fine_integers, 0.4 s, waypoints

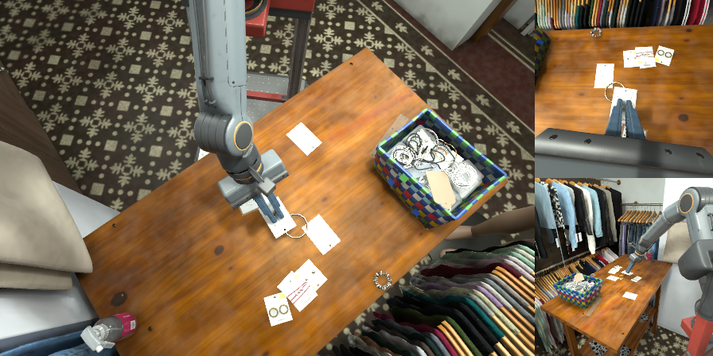R 666 179 57, 28 37 -89, 62 -77 -13, 8. Camera 812 177 768, -31 -4 -95, -13 99 0
66560,17886,5735,-26633,-8962,-5693,802

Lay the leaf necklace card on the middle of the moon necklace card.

50580,21285,6315,-26445,-11266,-5929,586
